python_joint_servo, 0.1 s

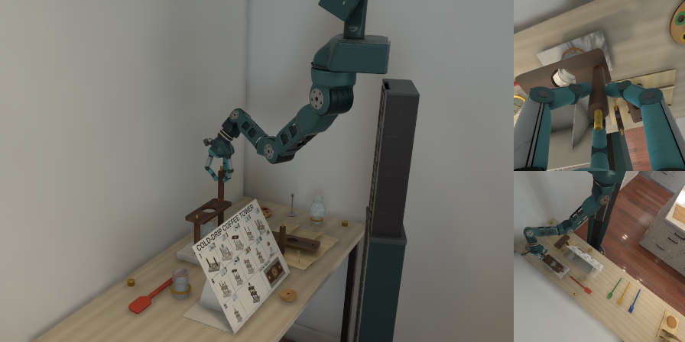R joints 49 40 67 37 -92 115, 477 -360 281, 0 -1 -100, -93 -38 1, 23, tips 0 -21 151, 16 9 151, -17 10 151. Torso joints 811. Base. Camera 82 1689 1094, 12 -93 -35, -99 -14 3
arm.servo_j([0.858, 0.704, 1.169, 0.647, -1.601, 2.008])
arm.gripper.move(0.023)
arm.move_thumb(0.000, -0.021, 0.151)
arm.move_index(0.016, 0.009, 0.151)
arm.move_middle(-0.017, 0.010, 0.151)
torso.move(0.811)
base.move(0.000, 0.000, 0.000)

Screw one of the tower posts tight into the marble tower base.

arm.servo_j([0.867, 0.818, 0.942, 0.710, -1.759, 1.646])
arm.gripper.move(0.025)
arm.move_thumb(0.000, -0.023, 0.152)
arm.move_index(0.017, 0.010, 0.152)
arm.move_middle(-0.019, 0.011, 0.152)
